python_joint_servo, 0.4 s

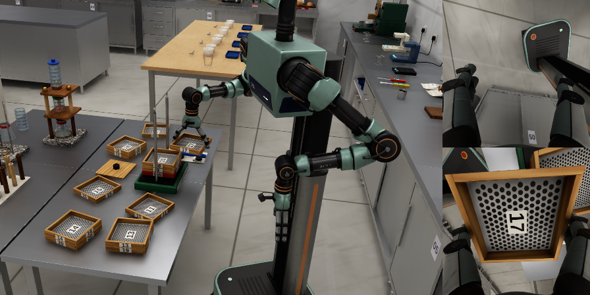R joints -24 41 123 37 -93 57, 302 -350 197, 0 0 -100, 81 -59 0, 126, tips 0 -81 141, 12 83 140, -12 84 141. L joints -59 23 138 12 -77 91, 123 281 163, 0 0 -100, -27 -96 0, 126, tips 0 75 145, 12 -74 147, -12 -74 147. Torso joints 846. Base. Camera 695 1390 1085, -26 -85 -45, -96 27 4
right.servo_j([-0.412, 0.711, 2.152, 0.640, -1.618, 0.995])
right.gripper.move(0.126)
right.move_thumb(0.000, -0.081, 0.141)
right.move_index(0.012, 0.083, 0.140)
right.move_middle(-0.012, 0.084, 0.141)
left.servo_j([-1.026, 0.402, 2.402, 0.208, -1.346, 1.597])
left.gripper.move(0.126)
left.move_thumb(0.000, 0.075, 0.145)
left.move_index(0.012, -0.074, 0.147)
left.move_middle(-0.012, -0.074, 0.147)
torso.move(0.846)
base.move(0.000, 0.000, 0.000)

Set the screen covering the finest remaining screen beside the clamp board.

right.servo_j([-0.402, 0.689, 2.156, 0.624, -1.639, 0.988])
right.move_thumb(0.000, -0.052, 0.151)
right.move_index(0.012, 0.058, 0.149)
right.move_middle(-0.012, 0.058, 0.149)
left.servo_j([-1.021, 0.427, 2.395, 0.225, -1.339, 1.613])
base.move(-0.040, -0.085, 0.001)
